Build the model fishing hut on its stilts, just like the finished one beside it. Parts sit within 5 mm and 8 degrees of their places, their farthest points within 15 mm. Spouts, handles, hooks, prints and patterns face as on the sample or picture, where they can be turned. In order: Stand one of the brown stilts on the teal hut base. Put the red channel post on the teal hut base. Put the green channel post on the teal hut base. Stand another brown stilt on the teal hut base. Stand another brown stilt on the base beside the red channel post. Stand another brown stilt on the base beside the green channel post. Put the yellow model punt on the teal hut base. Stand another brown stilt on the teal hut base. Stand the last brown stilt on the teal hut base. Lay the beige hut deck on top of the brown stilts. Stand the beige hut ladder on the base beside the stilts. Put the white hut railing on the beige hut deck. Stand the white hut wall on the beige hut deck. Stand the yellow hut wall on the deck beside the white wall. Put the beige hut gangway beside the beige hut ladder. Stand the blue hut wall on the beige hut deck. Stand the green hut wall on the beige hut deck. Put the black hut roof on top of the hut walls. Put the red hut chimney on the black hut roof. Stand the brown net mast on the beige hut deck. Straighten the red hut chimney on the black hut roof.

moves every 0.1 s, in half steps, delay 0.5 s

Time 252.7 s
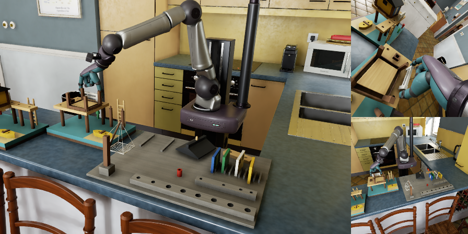C521 R416584533500600501410500543060t515496624i515598625m506544570r490542559l478541555e517503562

R510460498t500506500i500495500r500499502l501499501
R528458484
R551460472t500506500i500495500
R575464455t500502500i500499500
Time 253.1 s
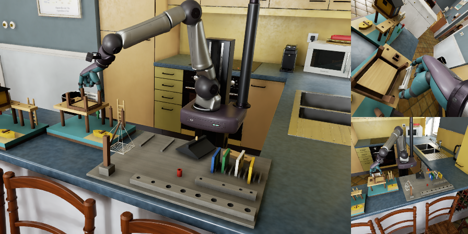C521 R416583533500600501410500543060t515495624i515598625m506543574r490541564l478540558e517503562

R593468446500502500500t500506501i500495501m500500499r500500499
R605472438t500502500i500497500m500500501r499500500
R611476433t500505500i500496500m500500499r500500499
R611482433t500506500i500495500m500500497r500500497l500500498
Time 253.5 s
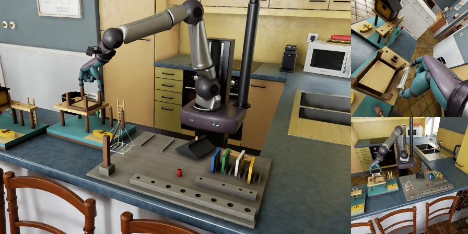C521 R418578532500600501410500543053t515500624i515594625m506543574r490540566l479539559e519502563

R605488438t500499500i500501500m500500501r500500501l500500501
R593496446m500500502r500500501l500500501
R578502455
R558508467
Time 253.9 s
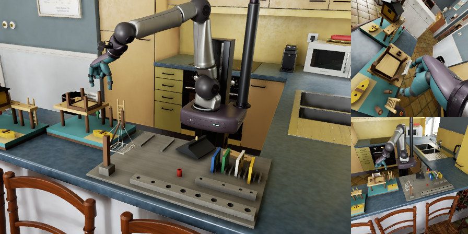C521 R432572524500600501410500544046t515505625i515589626m506543574r490540566l479539559e527500565

R542510477
R523512488
R512508494
hold
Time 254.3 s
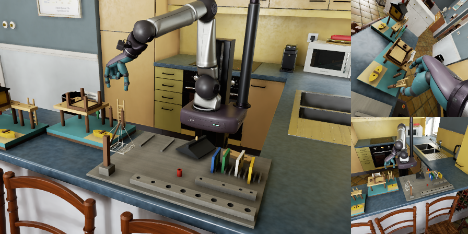C521 R451570512500600501410500544046t515505624i515589626m506543574r490540566l479539560e534499568

R502502501
hold
hold
hold
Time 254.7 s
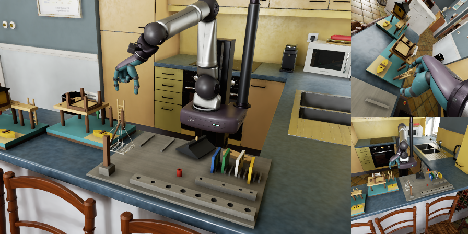C521 R458572508500600501410500544047t515504624i515589626m506543575r490540566l479539560e534499567

hold
hold
hold
R497500503
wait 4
Rt500499500i501501500
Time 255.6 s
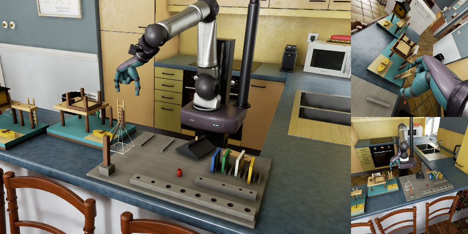C521 R459573507500600501410500544047t515504624i515589626m506543575r490540566l479539560e534499567

Rt500496500i502505500m499501511
Rt500491500i505508500m498513533
Rt500486499i506513499m499544547
Rt500490499i506509499m501557538
Rt500493499m502550517
Rt500496499i502502500m502521502
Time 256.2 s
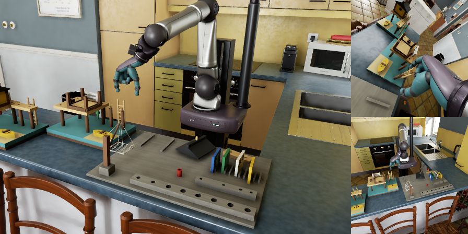C521 R458573507500600501410500544048t515503624i516591626m506543577r490540566l479539560e534499567

Rm500510499
Ri501502500m500504500
hold
hold
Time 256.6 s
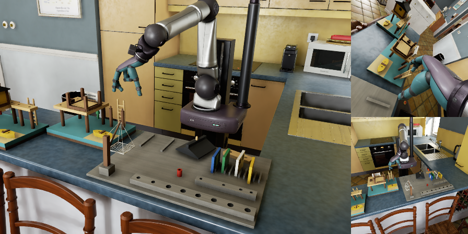C521 R458573507500600501410500544090t515491624i522603625m505590625r490540566l479539560e534499567

Ri500502499
R504492501t500516502i500489501m500488500
R510484498
R522476489t500514501i500490500m500489500
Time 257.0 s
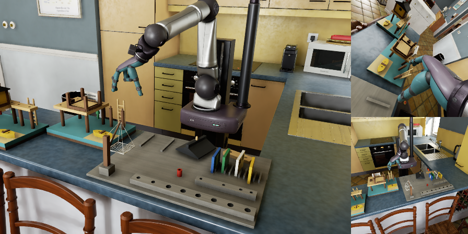C521 R458573507500600501410500544096t515488623i524604625m506607625r490540566l479539560e534499567

R539476478t500509499i500493499m500488500
R560480464t500509499i500491499m500488500
R580488452t500512500i500490500m500488500
R599496441500502500500t500512500i500488500m500488500
R614504433t500511500i500488500m500488500
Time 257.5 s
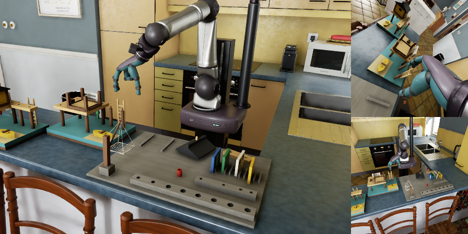C521 R460571507500600501410500544076t515503625i524592626m506595625r490540566l479539560e535498568

R625512426t500509500i500488500m500487500
R631520421t500509500i500488500m500488500
R634524421t500508500i500495500m500494500e486510445
R634528421t500503500i500495500m500496500
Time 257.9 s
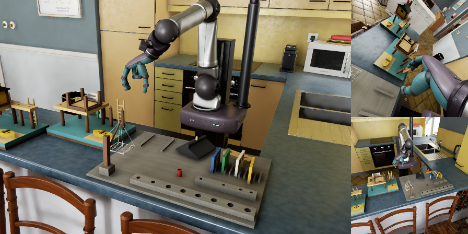C521 R472568499500600501410500544050t515515625i524581626m506580626r490540566l479539560e536498567

R633530422t500499500i500498500
R633534422498502499500t500503499i500495499m500496499r500500499l500500499
R633538422t500501500i500499500m500499500r500501500l500501500
R631540421t500505499i500498499m500498499r500500499l500500499
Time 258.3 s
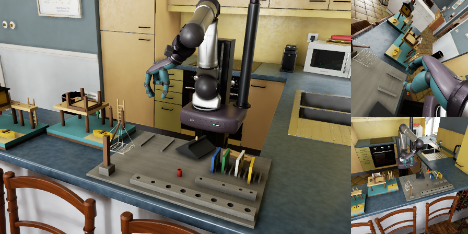C521 R490570487500600501411499545027t515525625i524568626m506567626r490540566l479539560e535499563

R630544423t500501500i500501500m500501500r500500501l501500500
R629548424
R623550428
R614552433m500501500e539562408
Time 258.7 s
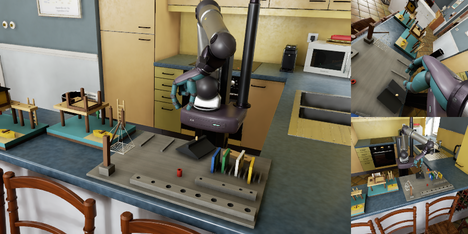C521 R516577472500600501411499545019t515529624i524563625m506563625r490540566l479539559e534503547

R599552441e537562419
R582552453e536558431
R562546465
R542542477
